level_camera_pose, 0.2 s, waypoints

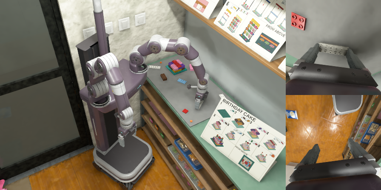R -106 1266 928, 0 100 0, 61 0 79, 94. L 375 1380 1311, 1 100 0, 49 0 87, 88. Base. Camera 2231, -1 70 71, 100 2 0
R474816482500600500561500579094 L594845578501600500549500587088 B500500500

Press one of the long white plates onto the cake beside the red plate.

L593841581501600500547500588077
